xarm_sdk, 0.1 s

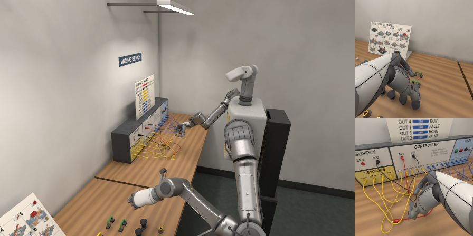R 509 -397 139, 32 49 -81, 82 -57 -2, 12, tips 16 31 122, 18 71 124, 7 47 80, -11 43 71. L 482 396 184, 34 -49 -80, -82 -57 0, 12, tips 17 -31 122, 18 -71 123, 7 -46 80, -11 -43 71. Base. Camera 116 1146 932, 23 -90 -37, -97 -26 2
right.set_servo_cartesian([508.9, -396.8, 139.1, -178.3, -35.8, 54.1])
right.set_gripper_position(97)
right.move_thumb(16.5, 31.0, 121.7)
right.move_index(17.8, 71.0, 123.8)
right.move_middle(7.1, 47.0, 79.8)
right.move_ring(-11.2, 43.4, 70.9)
left.set_servo_cartesian([482.0, 396.2, 184.3, 179.9, -36.9, -55.0])
left.set_gripper_position(94)
left.move_thumb(16.5, -31.1, 121.7)
left.move_index(17.8, -71.2, 123.1)
left.move_middle(6.8, -46.4, 80.0)
left.move_ring(-11.1, -43.5, 71.1)
base.move(0.0, 0.0, 0.0)

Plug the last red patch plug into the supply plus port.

right.set_servo_cartesian([482.3, -392.5, 93.5, -179.6, -37.0, 66.4])
right.move_thumb(16.6, 30.9, 121.8)
right.move_index(17.8, 70.8, 123.8)
right.move_middle(7.0, 47.3, 79.5)
right.move_ring(-11.2, 43.3, 70.3)
left.set_servo_cartesian([482.0, 396.1, 184.2, 179.9, -36.8, -55.0])
left.set_gripper_position(91)
left.move_thumb(16.7, -31.0, 121.7)
left.move_index(17.8, -70.6, 123.0)
left.move_middle(6.7, -46.6, 80.3)
left.move_ring(-11.1, -43.3, 70.5)
